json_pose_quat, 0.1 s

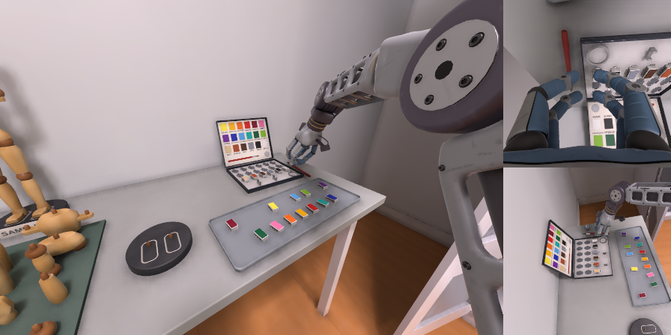R 954 245 65, 27 33 -90, -72 69 4, 19, tips 18 -18 146, 18 17 145, -18 16 145, -18 -16 145. Base. Head 18 24. Camera 300 219 303, 87 29 -40, 31 -95 0
{"arm": {"position": [0.954, 0.245, 0.065], "rotation": [0.193, -0.379, 0.899, 0.102], "gripper": 0.019, "thumb": [0.018, -0.018, 0.146], "index": [0.018, 0.017, 0.145], "middle": [-0.018, 0.016, 0.145], "ring": [-0.018, -0.016, 0.145]}, "base": [0.000, 0.000, 0.000], "head": [0.318, 0.413]}

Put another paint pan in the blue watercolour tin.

{"arm": {"position": [0.933, 0.222, 0.063], "rotation": [0.194, -0.373, 0.902, 0.096], "gripper": 0.025, "thumb": [0.018, -0.020, 0.147], "index": [0.018, 0.021, 0.146], "middle": [-0.018, 0.021, 0.147], "ring": [-0.018, -0.021, 0.146]}}
